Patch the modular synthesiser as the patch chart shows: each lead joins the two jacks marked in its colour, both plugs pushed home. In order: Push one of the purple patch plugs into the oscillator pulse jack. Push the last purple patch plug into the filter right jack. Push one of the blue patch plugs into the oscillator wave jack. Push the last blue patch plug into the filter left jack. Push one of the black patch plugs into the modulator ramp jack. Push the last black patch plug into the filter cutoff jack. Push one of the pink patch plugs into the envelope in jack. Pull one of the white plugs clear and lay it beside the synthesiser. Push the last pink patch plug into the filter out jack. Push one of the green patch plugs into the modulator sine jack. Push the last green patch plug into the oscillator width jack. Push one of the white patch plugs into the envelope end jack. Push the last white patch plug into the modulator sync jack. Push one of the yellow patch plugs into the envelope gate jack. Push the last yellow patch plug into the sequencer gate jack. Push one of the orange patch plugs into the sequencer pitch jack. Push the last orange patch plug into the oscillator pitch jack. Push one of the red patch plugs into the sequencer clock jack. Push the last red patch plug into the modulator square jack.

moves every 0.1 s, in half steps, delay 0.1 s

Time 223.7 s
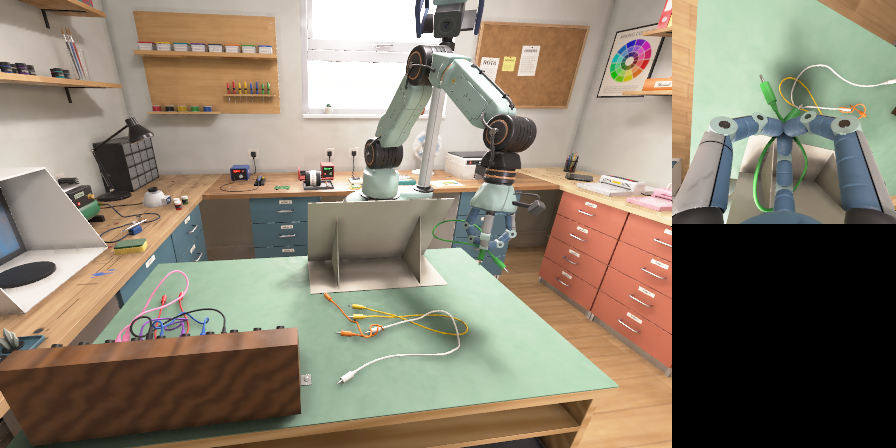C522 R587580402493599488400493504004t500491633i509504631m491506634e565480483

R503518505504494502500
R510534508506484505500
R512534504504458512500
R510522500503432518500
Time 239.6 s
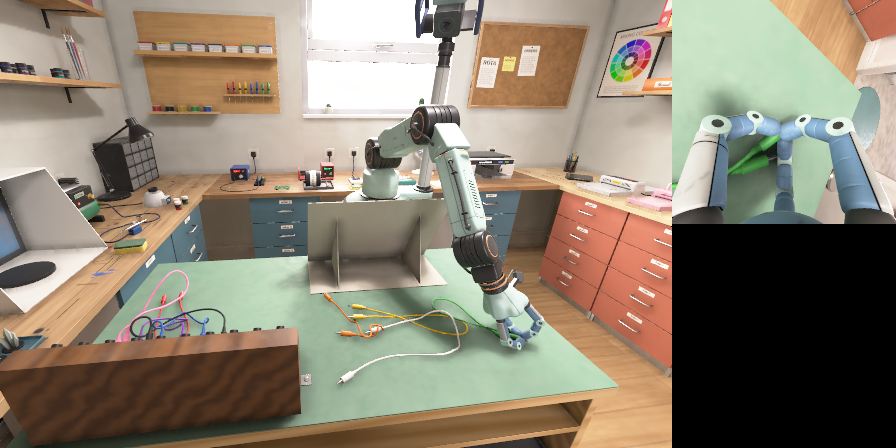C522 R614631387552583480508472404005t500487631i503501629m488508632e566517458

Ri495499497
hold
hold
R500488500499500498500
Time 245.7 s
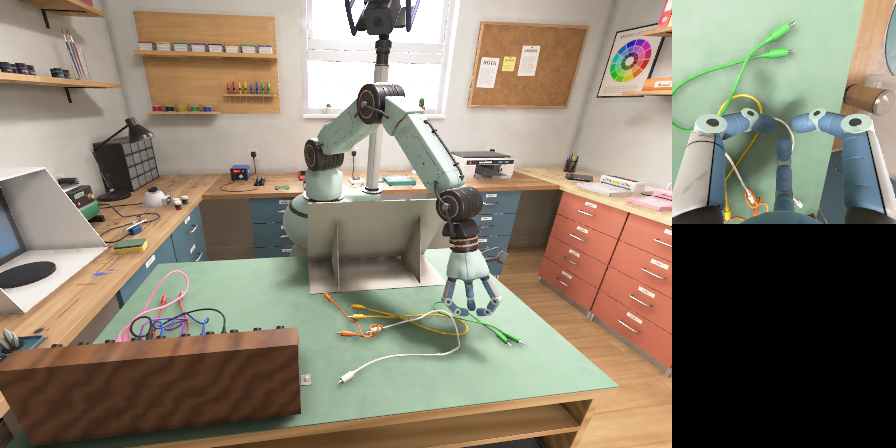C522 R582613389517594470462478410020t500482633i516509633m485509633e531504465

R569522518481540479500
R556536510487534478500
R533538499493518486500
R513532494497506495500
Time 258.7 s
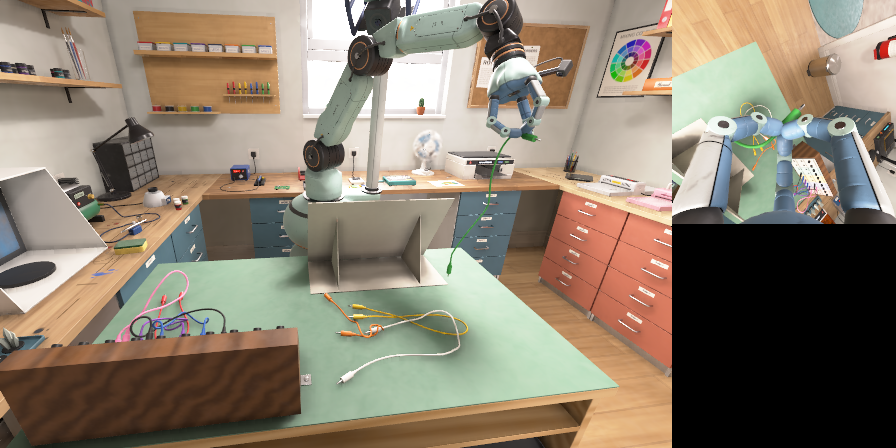C522 R593517401512585449425474439001t500490633i505503630m492506633e525473494

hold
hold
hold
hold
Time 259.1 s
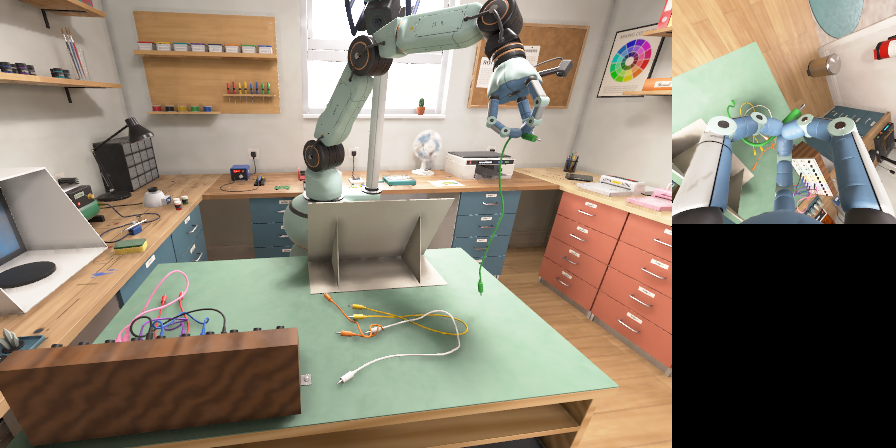C522 R593517401512585449425474439001t500490633i505503630m492506633e525473494

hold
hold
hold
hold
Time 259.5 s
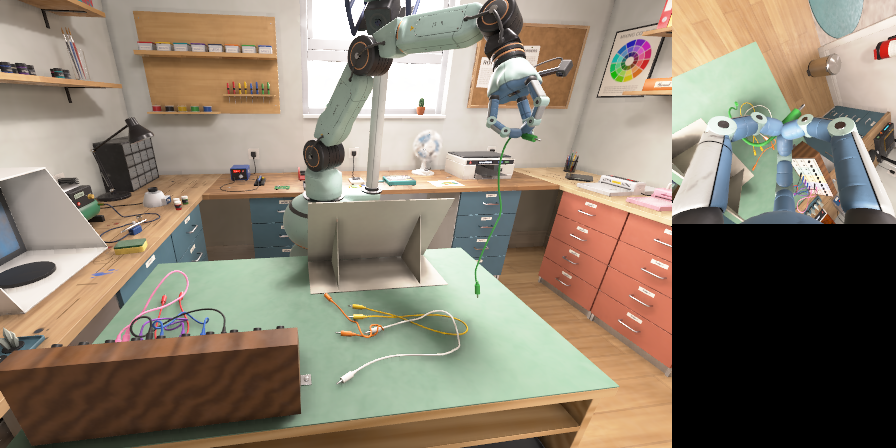C522 R593517401512585449425474439001t500490633i505503630m492506633e525473494

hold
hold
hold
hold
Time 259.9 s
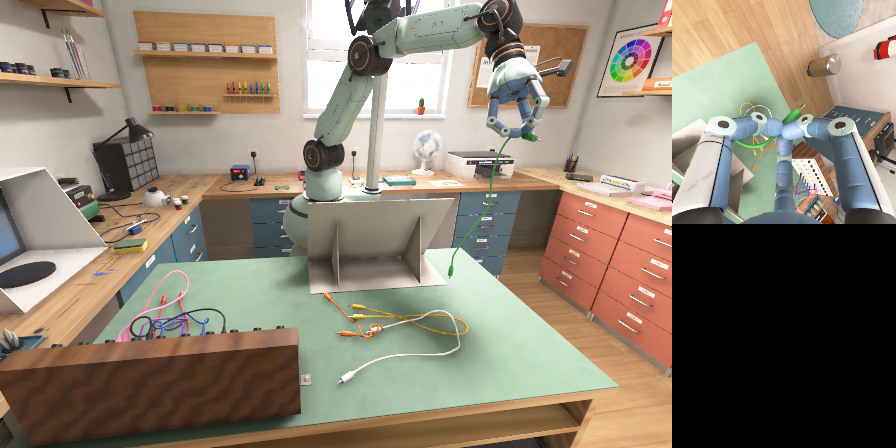C522 R593517401512585449425474439001t500490633i505503630m492506633e525473494

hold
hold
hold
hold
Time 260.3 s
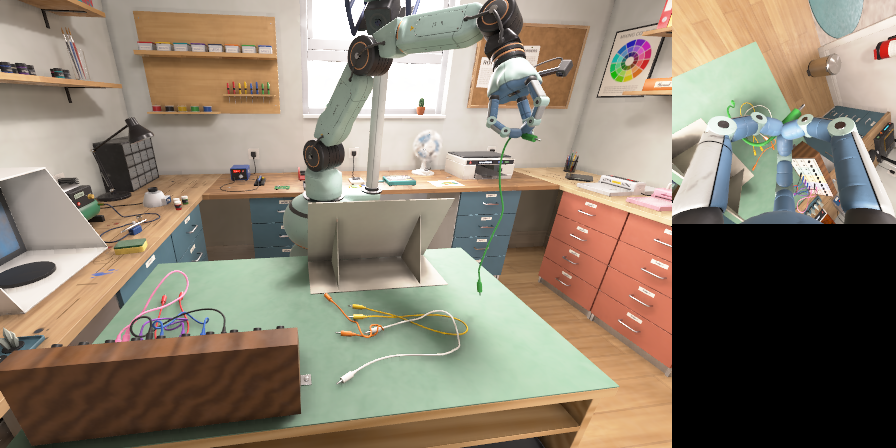C522 R593517401512585449425474439001t500490633i505503630m492506633e525473494

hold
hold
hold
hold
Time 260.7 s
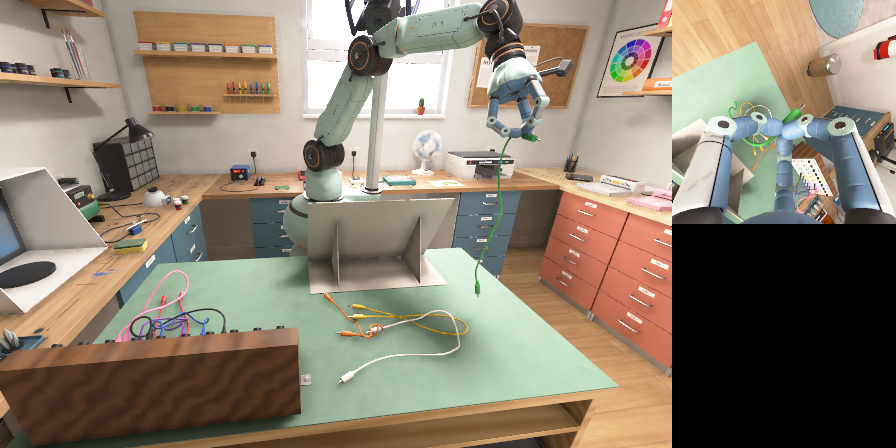C522 R593517401512585449425474439001t500490633i505503630m492506633e525473494

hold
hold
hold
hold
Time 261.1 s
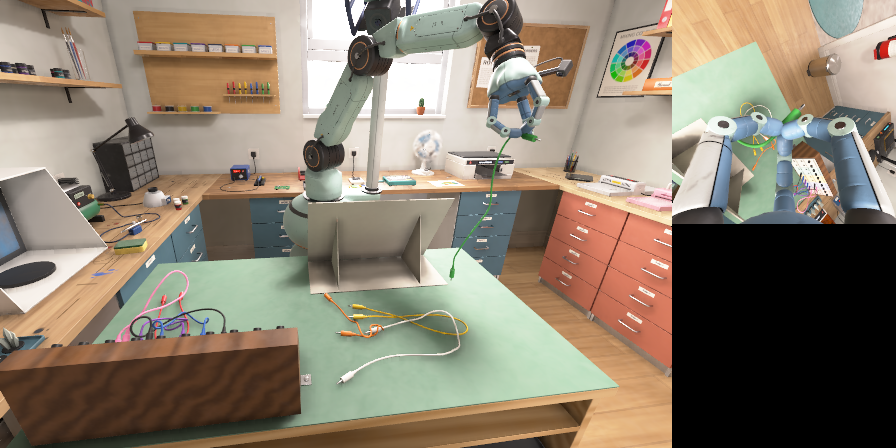C522 R593517401512585449425474439001t500490633i505503630m492506633e525473494

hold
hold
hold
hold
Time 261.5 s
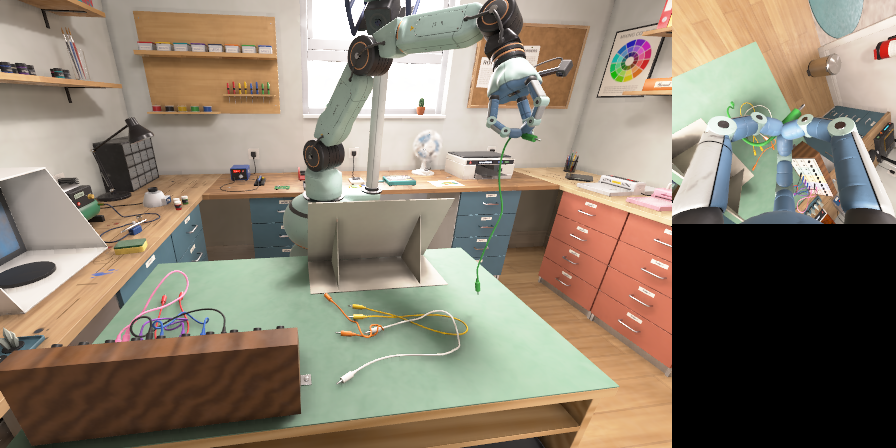C522 R593517401512585449425474439001t500490633i505503630m492506633e525473494

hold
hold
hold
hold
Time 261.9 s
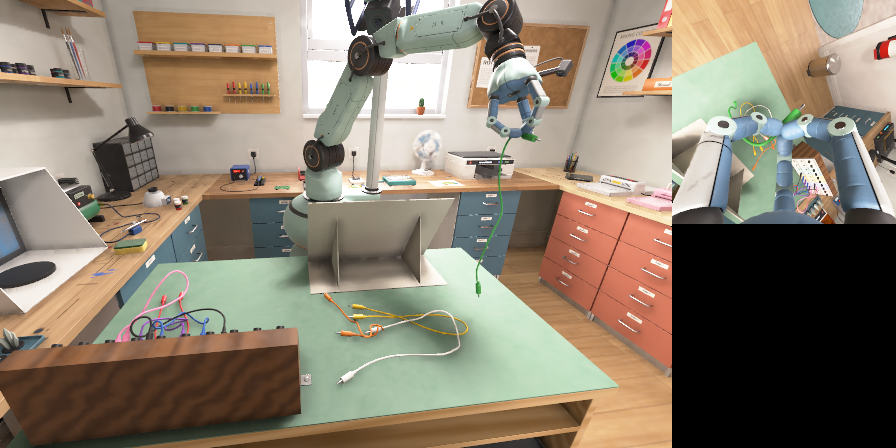C522 R593517401512585449425474439001t500490633i505503630m492506633e525473494

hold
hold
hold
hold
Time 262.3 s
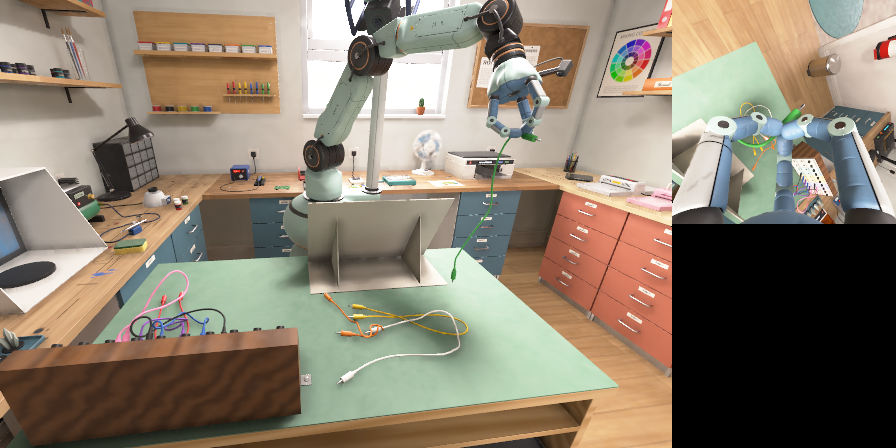C522 R593517401512585449425474439001t500490633i505503630m492506633e525473494

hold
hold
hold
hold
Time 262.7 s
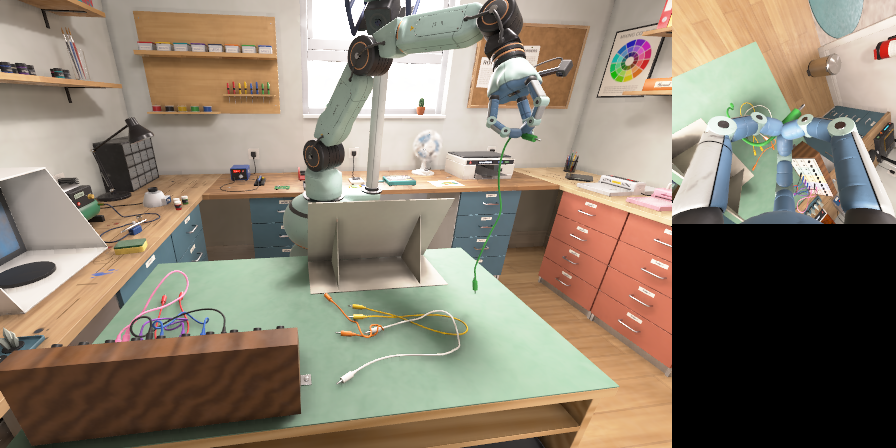C522 R593517401512585449425474439001t500490633i505503630m492506633e525473494

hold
R476500500500502500500
R448500499501504502500
R426498503503504505500
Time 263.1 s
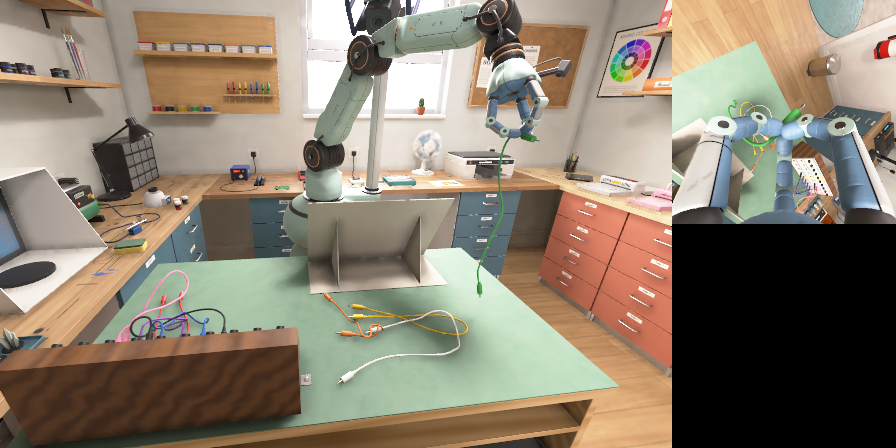C522 R591517401511585449425474440001t500490633i505503630m492506633e523472494

R416500502505504507500
R411502501507504507500t500505497m506495495
R406502502507504507500i497498499m507495495
R402500502506506505500t500506496i496498498m507495494
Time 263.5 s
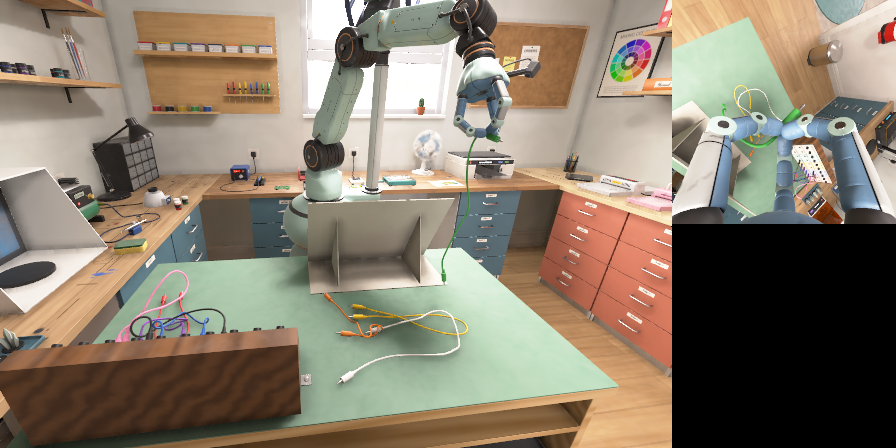C522 R573517401507587451424473441001t500490633i505503630m492506633e514467498

R395500503506508505500
R393502504506508505500m508494494
R393502504505508507500
R394502505505510507500
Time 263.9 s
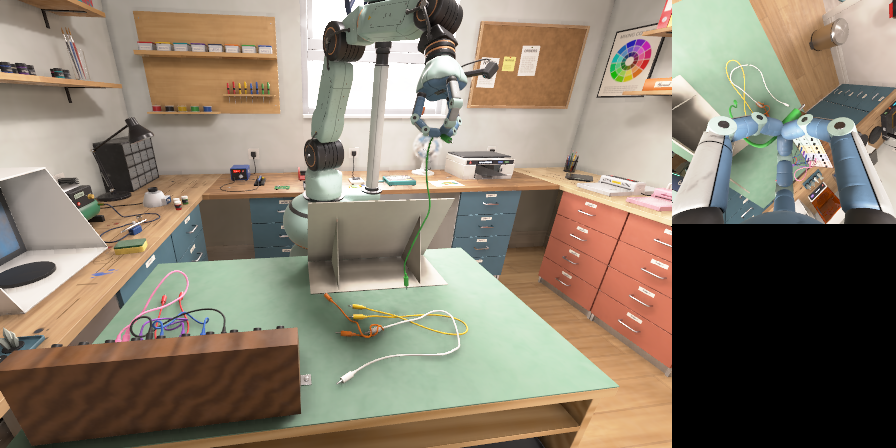C522 R551518401501589455422472443001t500490633i504503630m492506634e505462504

R394504508506510505500
R393504511505512504500
R394506513505512504500
R395508517505512504500
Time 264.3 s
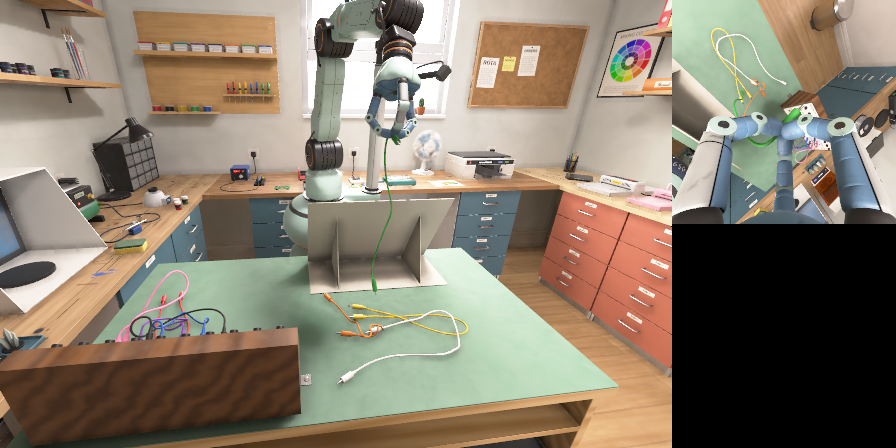C522 R527519403495591458419472448001t500490633i504503630m492506634e497459510

R394508520505512504500
R396510521506512505500
R395512524506514505500
R396512529505514504500
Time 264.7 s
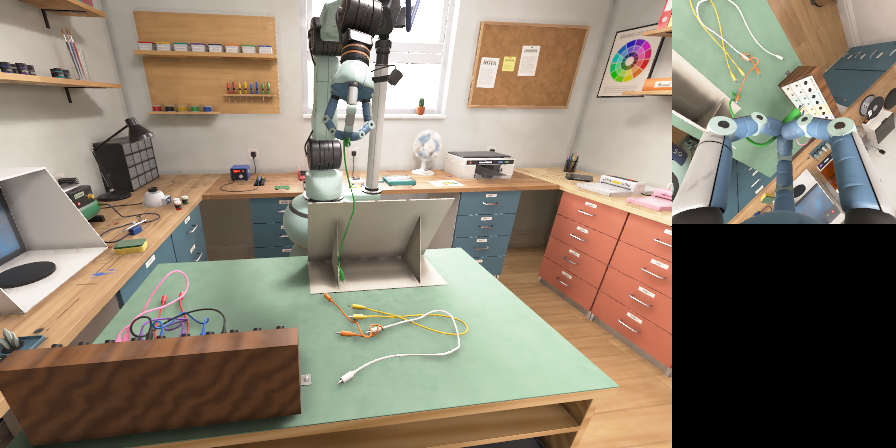C522 R504521407490592462416472454001t500490633i504503630m492506634e493457516

R397514530507514503500
R398518532507514503500
R402522531507516503500
R407528531507516503500
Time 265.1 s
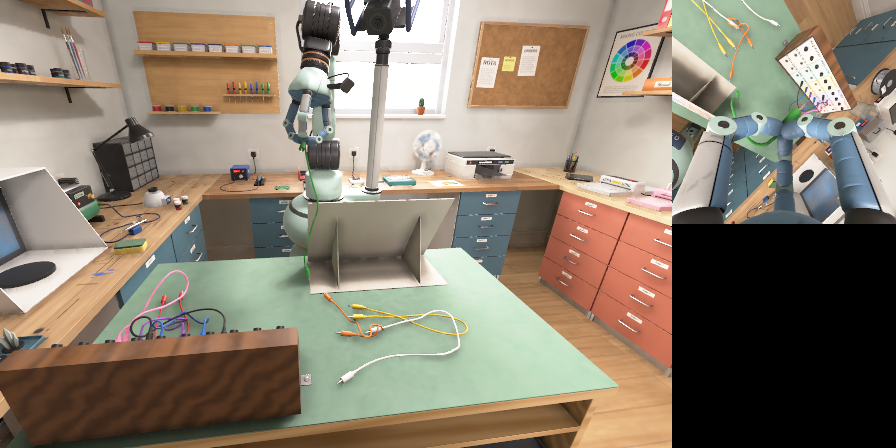C522 R481524414485593467412473462001t500490633i505503630m492506634e490456520

R411536530507516503500
R424546524508518502500
R437554517512516499500
R444564510516510499500i497498498m507495494
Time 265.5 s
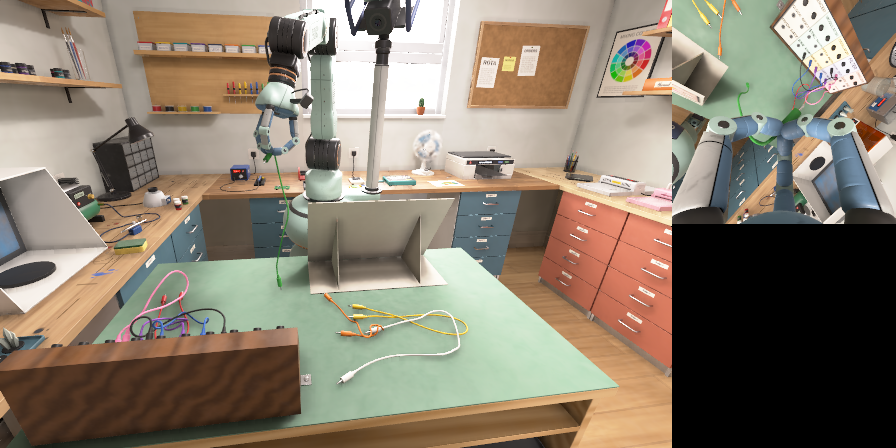C522 R462532420481595474408474471001t500490633i505503630m492506634e489456520

R452568501519504496500t500505497i498498499m506495495
R459576494521496492500
R468580488520492491500i498499499
R481590479520488491500
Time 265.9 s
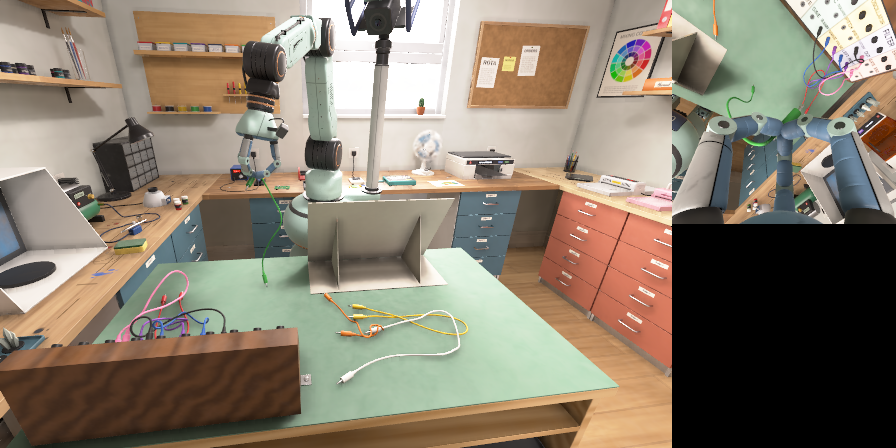C522 R452547421484598488406481471001t500490633i505503631m492506634e485459508

R491594470518488490500
R500596461513488491500
R502596454511486492500i497498498
R506590445507484493500t500506496m507495494
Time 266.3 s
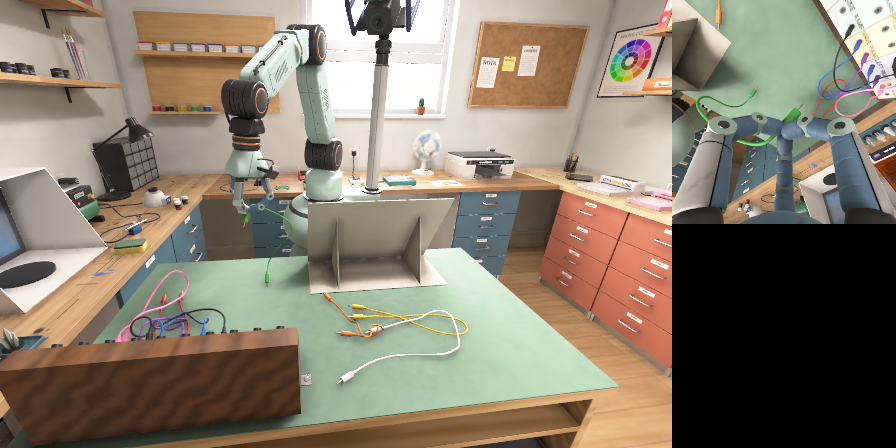C522 R449567415492600501408493461001t500490633i505503631m492506634e478468490

R509584435501486494500i496497497m508494494
R509574425497486495500
R510564413492484496500
R511558407491484497500
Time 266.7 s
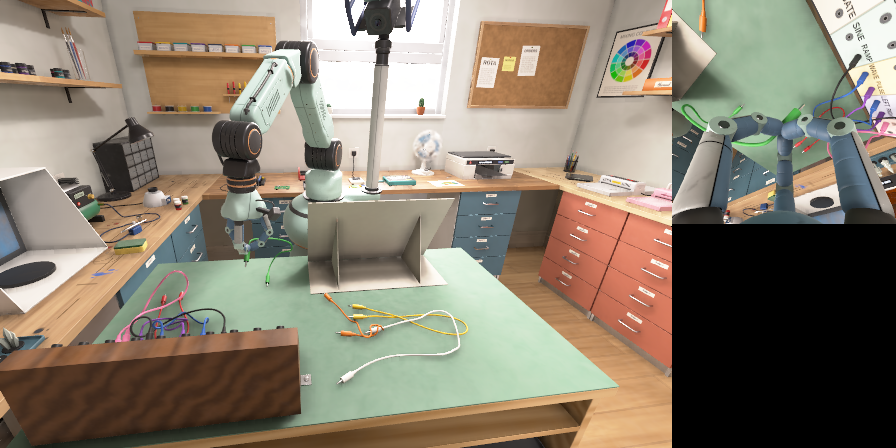C522 R451586402497600504413499451001t500490633i505503631m492506634e474481473

R510556410489484498500
R510562420491486497500
R508564434493488497500
R505558458
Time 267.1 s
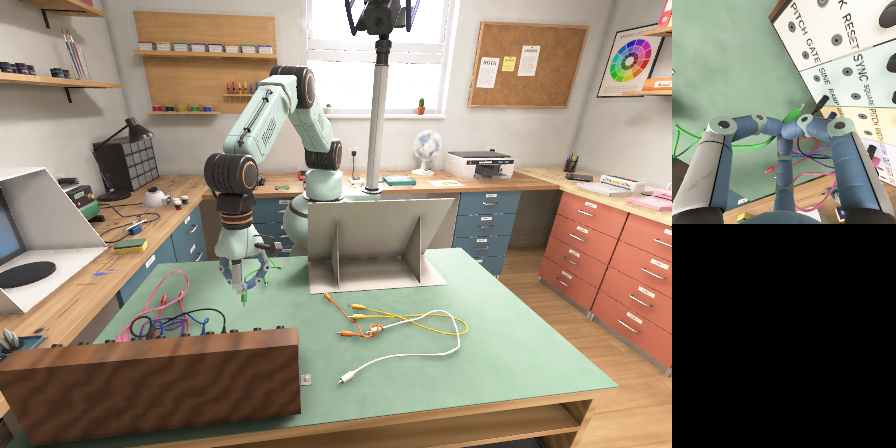C522 R454599383499600498419498441001t500490633i505503631m492506634e472497459

R502542479497496499500
R502520492t500505496i497498498m507495494
R501506497t500505497i498499499m506495495
hold
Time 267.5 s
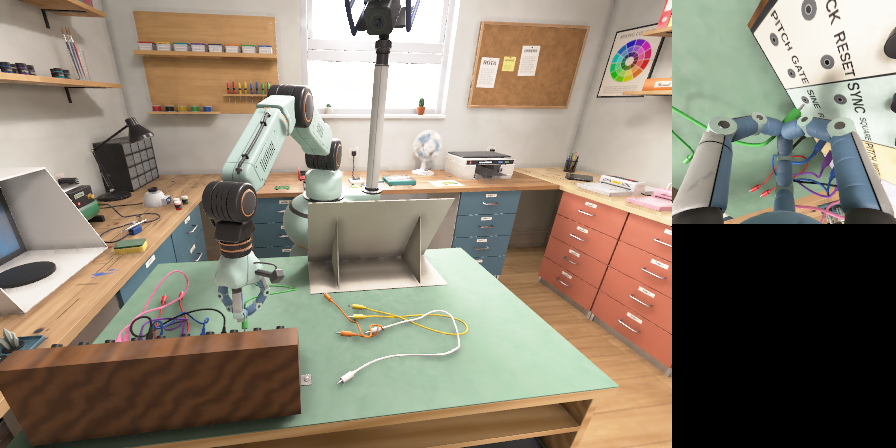C522 R454609377500600497421498438001t500490633i505503631m492506634e472507454

hold
hold
hold
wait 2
R501508497
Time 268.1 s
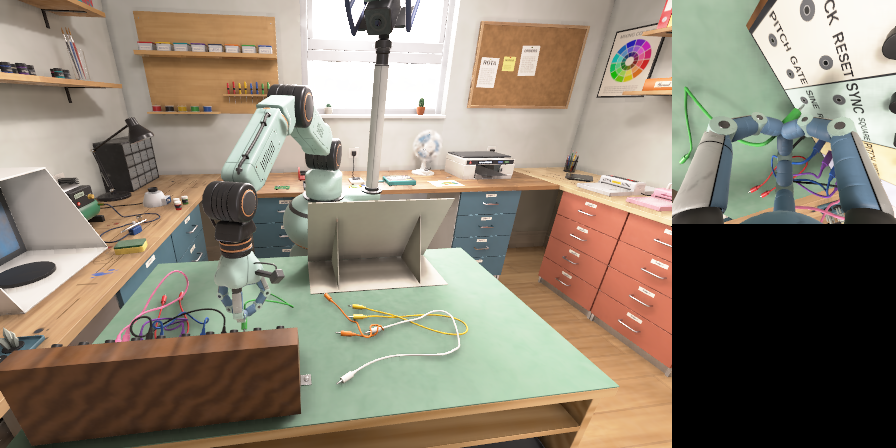C522 R454609377500600496421498438001t500490634i505503631m492506634e472506454

R502516496
R501514497
hold
R500500500
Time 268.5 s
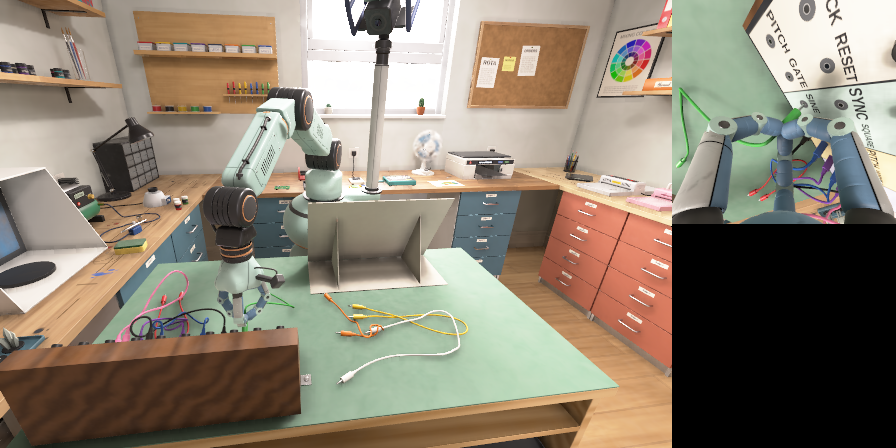C522 R455611376500600496421498438001t500490634i505503631m492506634e472508453

hold
hold
R498506501i497498498
R496512501
R494512502
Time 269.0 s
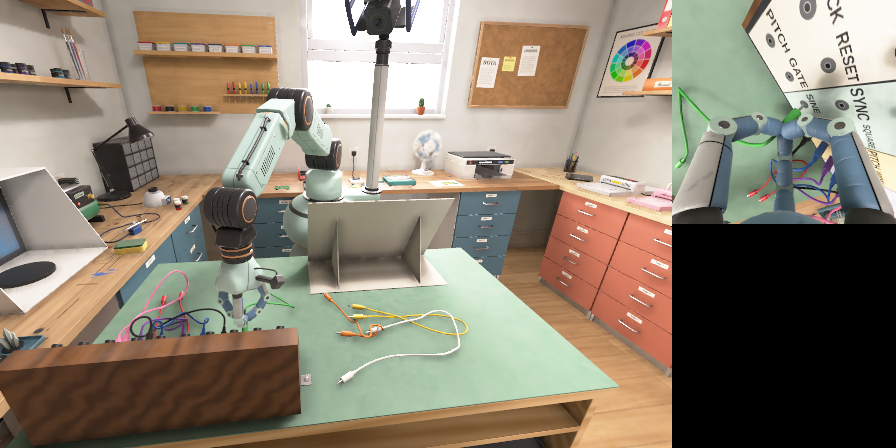C522 R454612376500600496421498438001t500490634i505503631m492506634e471508453

R494508502
R496506501
R499504498
R504502492t500505496m507495494
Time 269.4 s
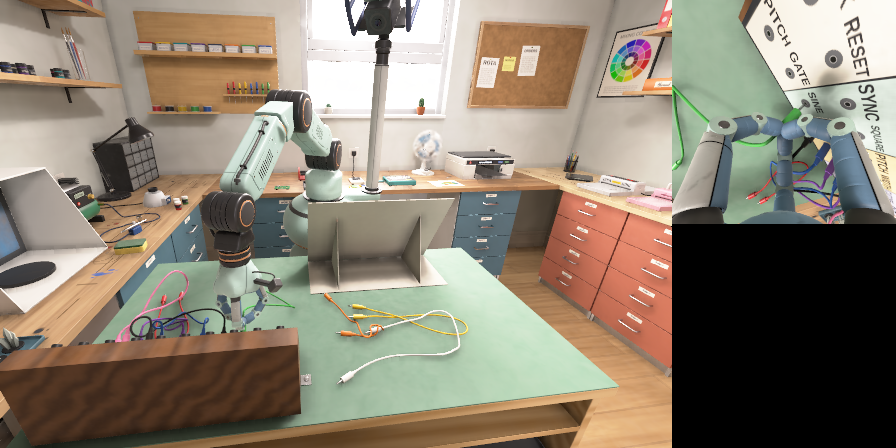C522 R453613376500600497421498438001t500490634i505503631m492506634e471509453

R510500486t500506496i496498498m508494494
R510502483t500507495i495497497m509494493
R504506488t500506496i496498498m508495494
R502508492t500507495i495497497m509494493
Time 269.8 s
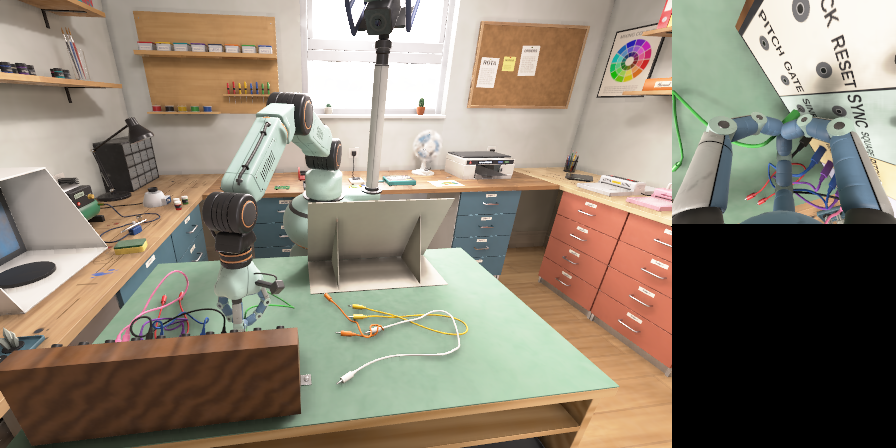C522 R455613374500600496421498438001t500490634i504503631m491505634e471511452

hold
hold
R501504494
R500506493t500512491i490494491m515491487
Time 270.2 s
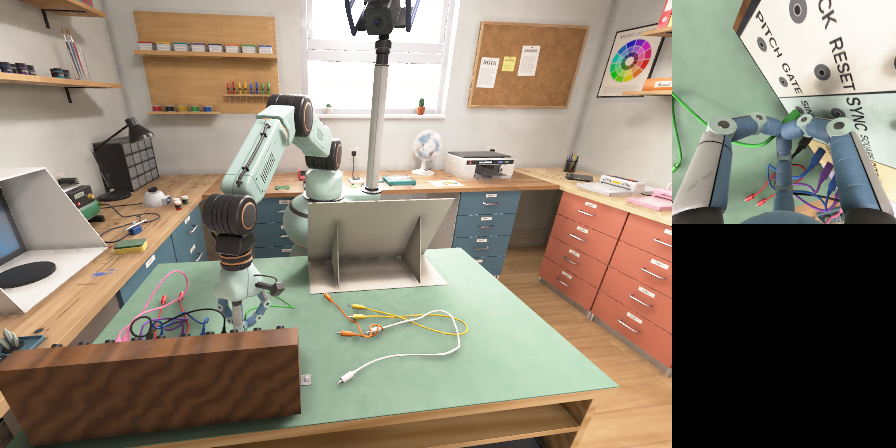C522 R455614374500600497421498438001t500490634i504502631m491505634e471512451

R502510492t500518486i483490483m522487478
R502514489t500520483i480489479m525486474
hold
Ri481489480
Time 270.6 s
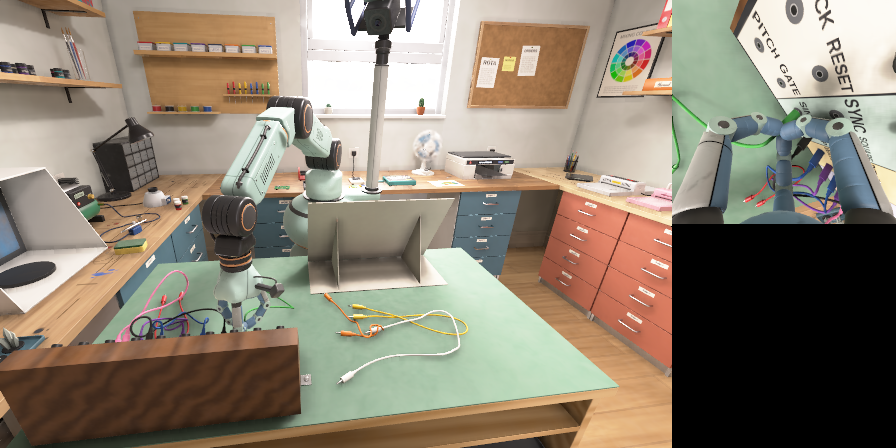C522 R455614373500600496421498438000t500490633i503502630m491505634e471513451

hold
hold
R502504499
R501500502t500515488i487492487m519489481
Rt500500495i502501497m504497493
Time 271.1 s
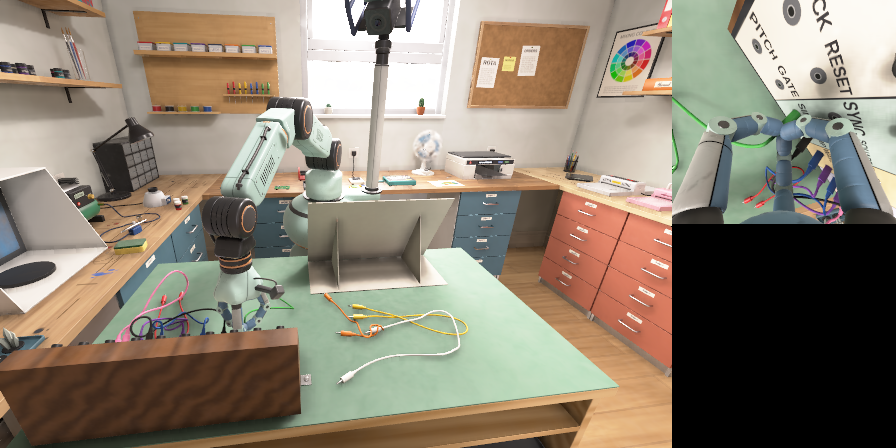C522 R455615373500600496421498438000t500490633i503502630m491505634e471513451

Rt500491499i513507502m493504498
Rt500489500i513508503m491505499
Rt500490502m490505501
Rt500496501i505503502m495502502
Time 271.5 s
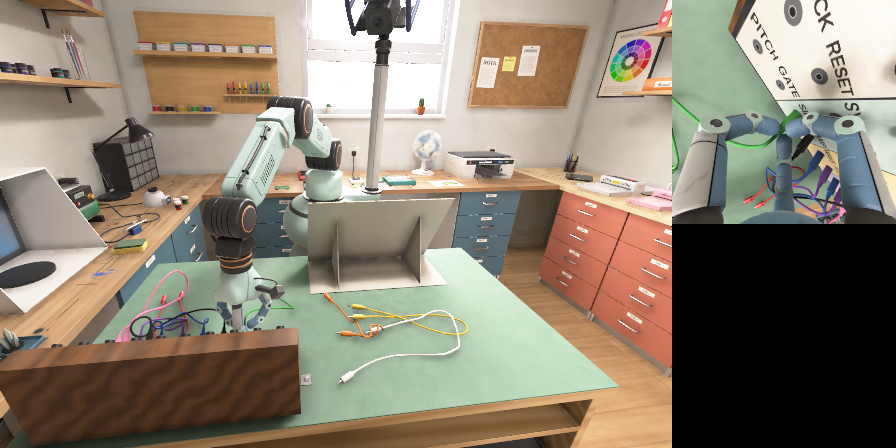C522 R455615373500600496421498438015t500483632i512507631m487508631e471513451

Ri504502502m497501501
Rt500501500i505502502
hold
Ri505503502
Ri506503502
hold
Rm499500501
R499498498i506503503
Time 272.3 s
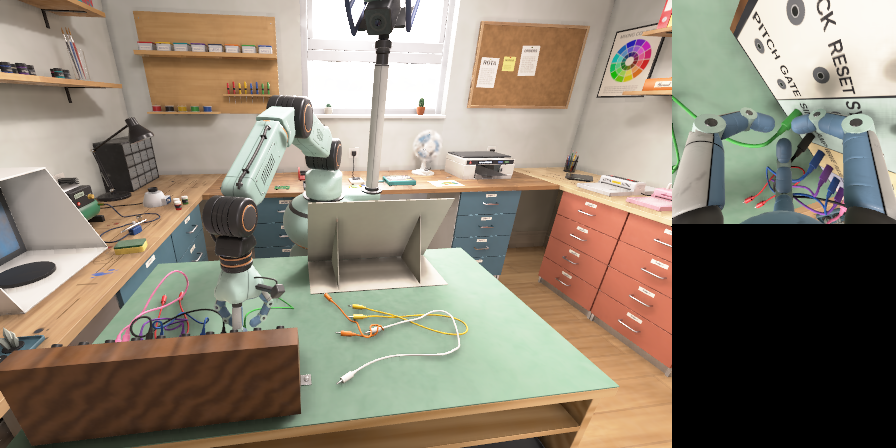C522 R455615373500600496421498438023t500480633i516509632m482510632e471513451

R501478497498498501500
R501458497498490504500i506503503
R499444503497464507500i501501500
R500442510500436510500i497499499m501500500
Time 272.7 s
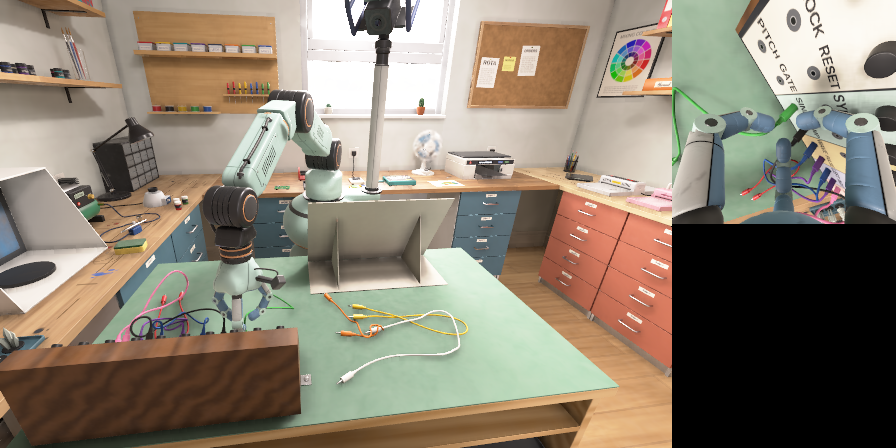C522 R455609373498600495426495433027t500480633i521512634m482510633e472509452

R498448526505422511500
R497462541511418509500i497498499
R494478555516418509500
R492494562519420506500i498499499m501499499
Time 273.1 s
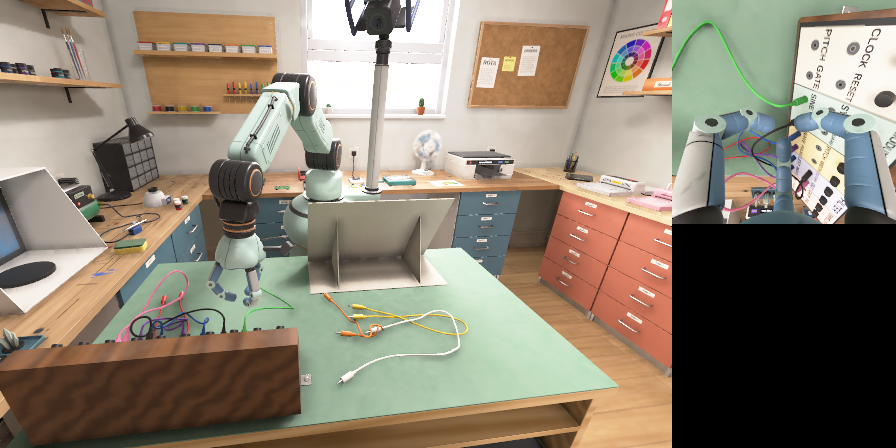C522 R454598380494600497476495403025t500480633i518510633m483510633e474500457

R491506565522420504500m501500500
R491510565526420502500m501499499
R491512565526420499500t500503498i495497497m505497497
R491514565524420496500t500500499i500499500m501500500
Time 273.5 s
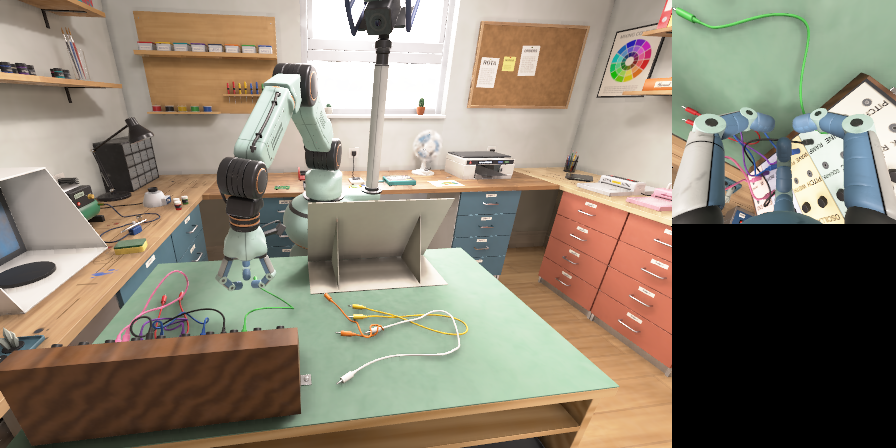C522 R452600394490599509535512407023t500480633i516510632m484509632e474494461

R491516565527420493500t500504498i495497497m505497497
R492516562528422491500t500500501i501501501m499501501
R492516559526422489500
R492516562528422488500
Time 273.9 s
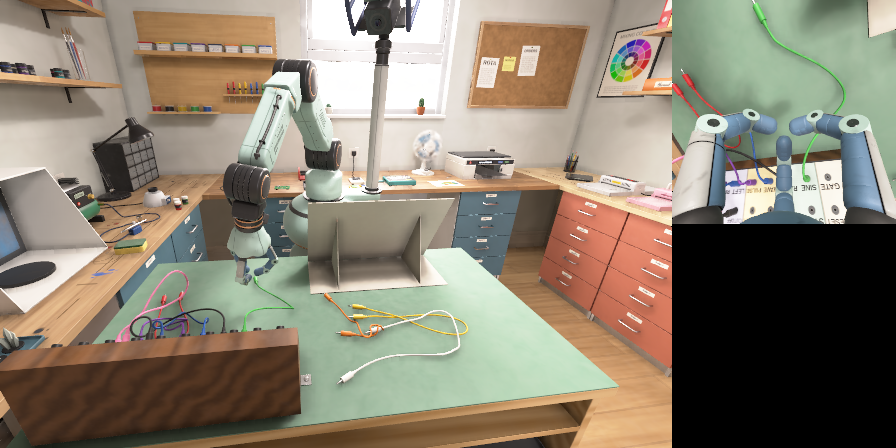C522 R450603408487597520582522447017t500483632i514508631m487508631e474491463

R492518562529424485500
R492520562531424481500m499500501
R491522560531424478500
R492524559530426477500
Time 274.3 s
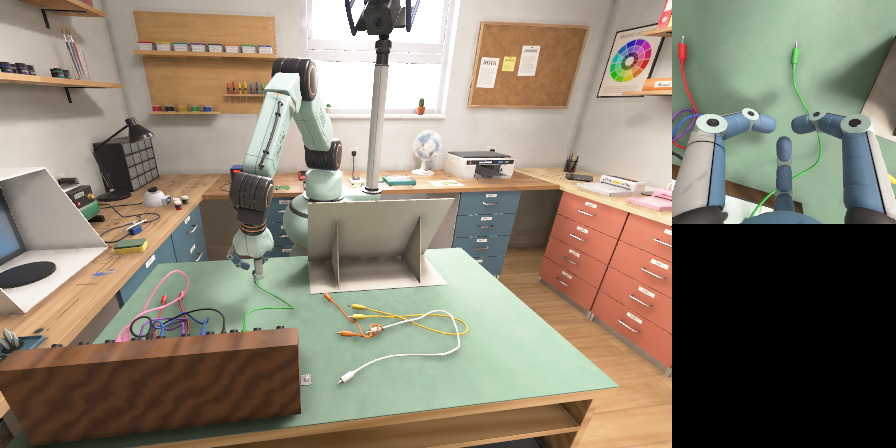C522 R448607422484593533599516505020t500482632i515509632m485509632e474490464

R491528557531428474500
R492530555532430473500
R493534549531434471500
R492540542529442472500
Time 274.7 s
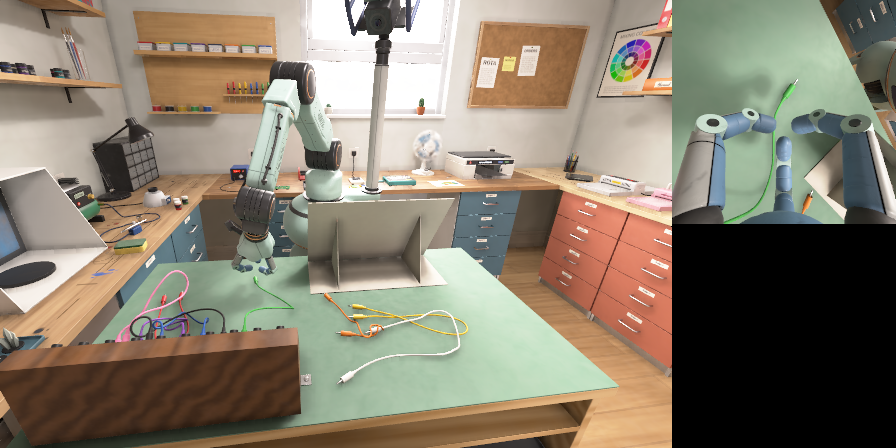C522 R446613435481587544582489557020t500482633i515509632m484509633e473493463

R492540530522466482500
R495536521511488492500
R497522509504500499500
hold
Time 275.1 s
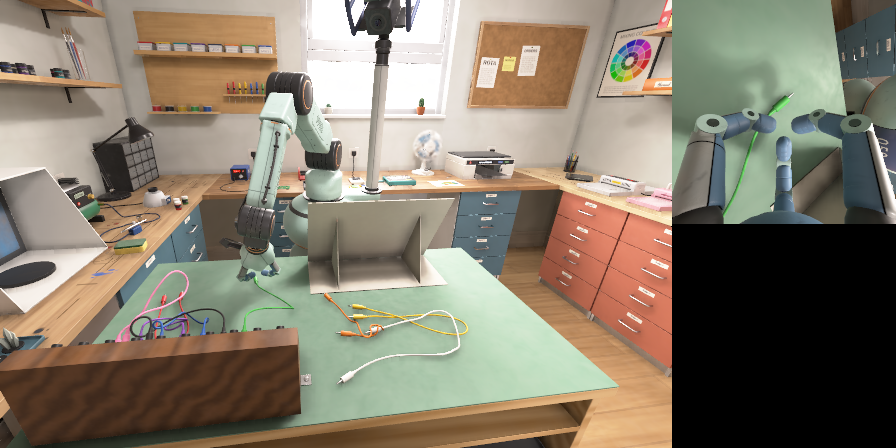C522 R444621441480583552566472570020t500482633i515509632m484509633e471499459

hold
hold
R492512506
R483524514
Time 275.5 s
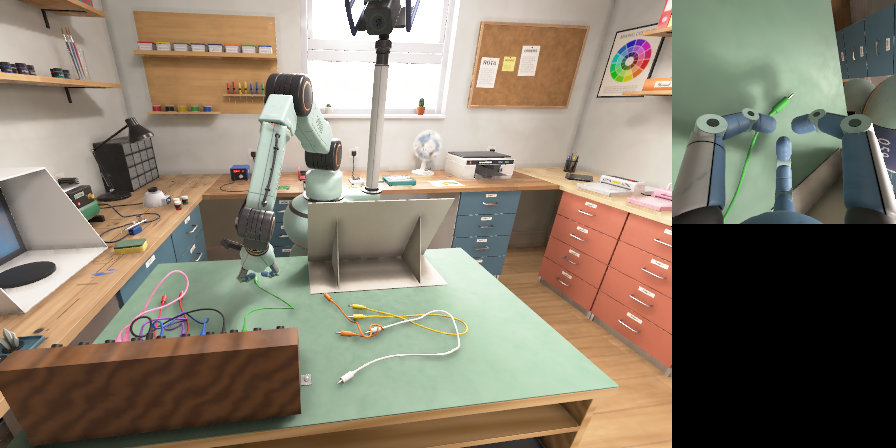C522 R444621441480583552567472569020t500482633i515509632m484509633e471500458

R483528514
R487524509
R493522505500502500500
R498522504
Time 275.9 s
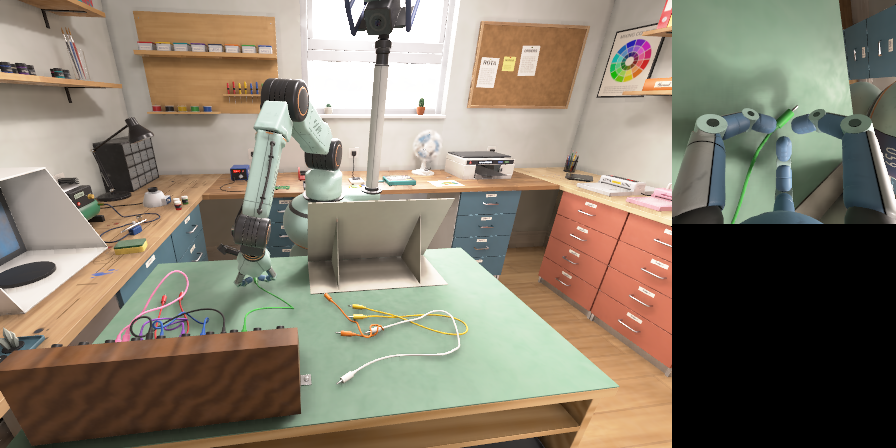C522 R441627443480583552567472569020t500482633i515509632m484509633e468503457

R498520501
R500518500
R500510500
hold
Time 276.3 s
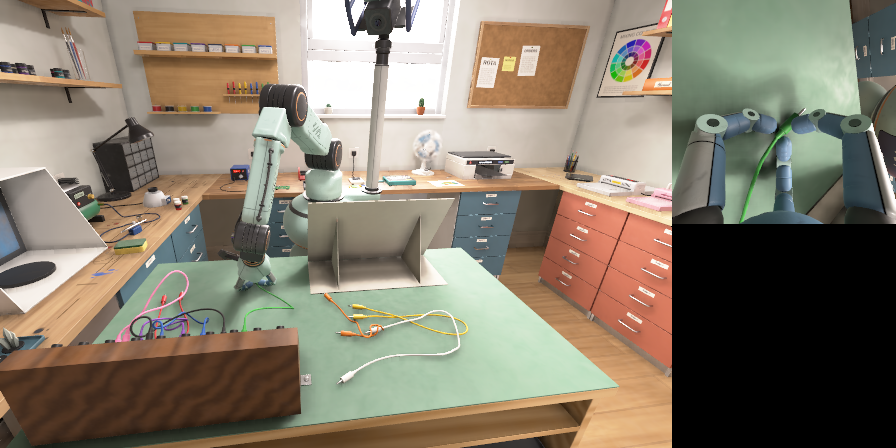C522 R440631444481583553567472568020t500482632i515509632m485509633e467506455

hold
Rt500505501i496498501m504497500
hold
Ri496497500m504497500
Rt500505500i495497500m505497500
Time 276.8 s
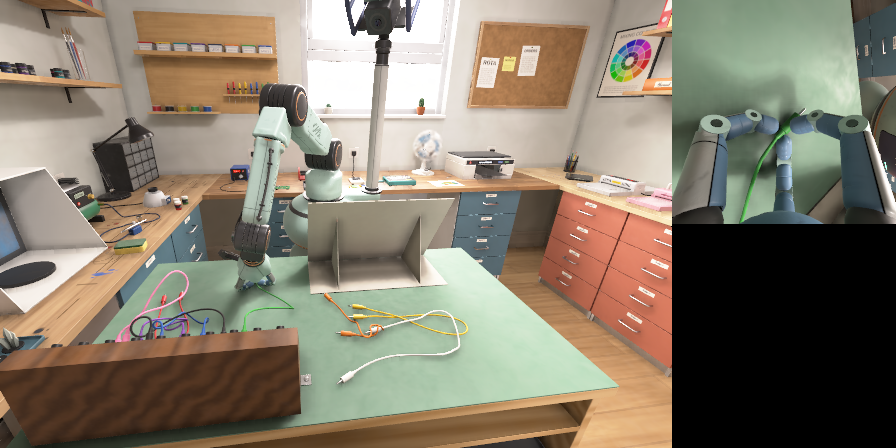C522 R440631444481583552567473569014t500486633i513508633m487508633e467506455

Rt500505500i500499500
R500504500t500505500m501500500
Rt500501499i497499499m503498498
Rt500502497i494496496m505496496
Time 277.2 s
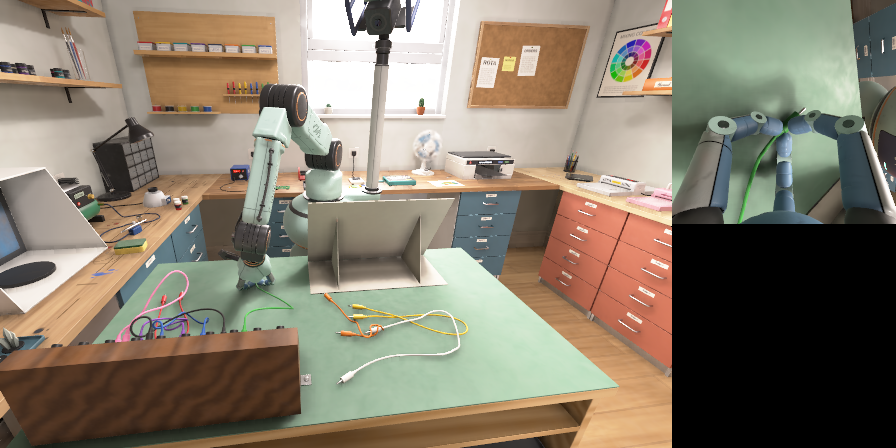C522 R441631444481583553567472569009t500490634i512507633m490507634e467506455

Rt500503497i493496496m505496496
hold
Rt500504497i496498499
Ri498499500
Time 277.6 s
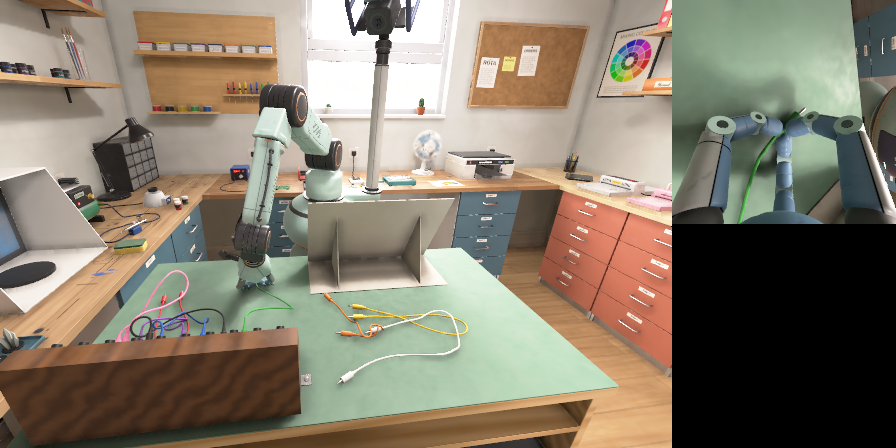C522 R441631444481583553567472568007t500489633i510505631m490506633e467506455

hold
hold
R498486501497500499500i499499501m505495496
R499468498495502503500
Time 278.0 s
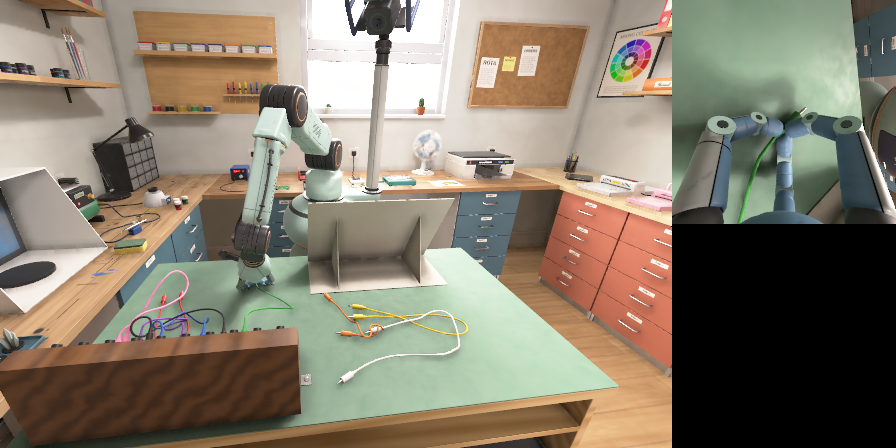C522 R441631444481583553567472568006t500490632i509505630m490506633e467506455

R498448494487520514500i496498498m505496496
R497436485479540522500i497498498m505497497
R493428476472556529500
R492426467468562532500i497498498m506496496
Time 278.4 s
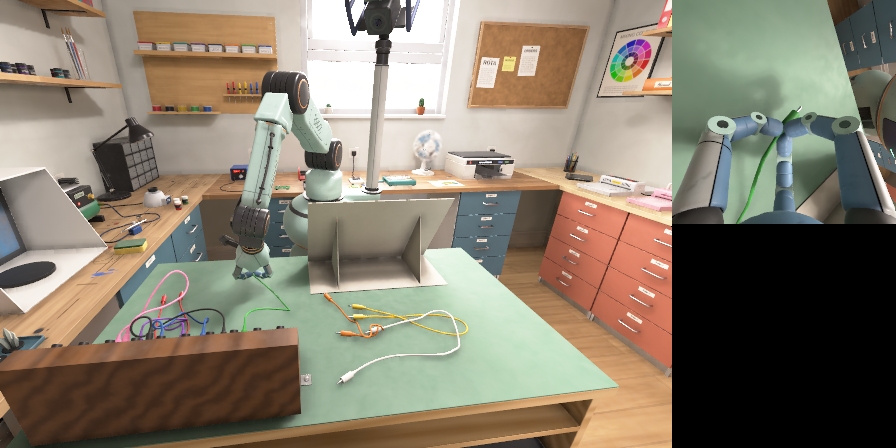C522 R440621442481586547579485560004t500490632i508505631m491506633e468497461

R491428460467566530500t500504497i496498498
R489432456466568528500t500505497m506495495
R487438450465568527500
R487440443464568525500
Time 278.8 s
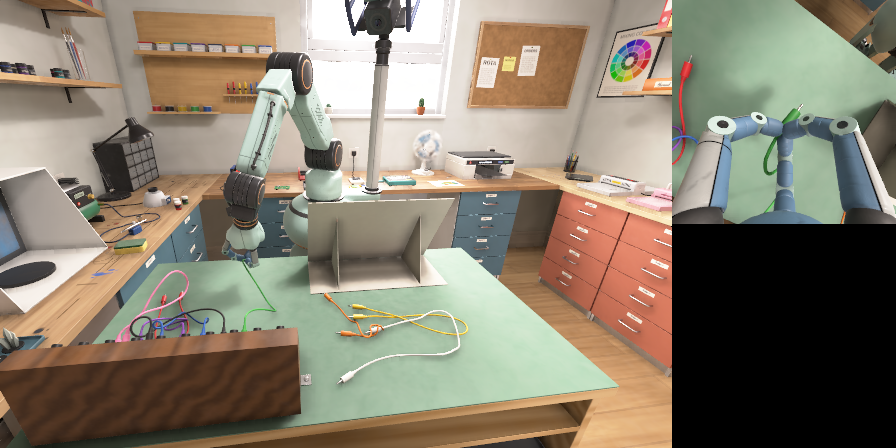C522 R438605433480592534598516514002t500490632i506503630m492506633e470486469

R485444437463570521500m506495495
R484448435464570518500
R485454433464570515500
R484460428463572513500
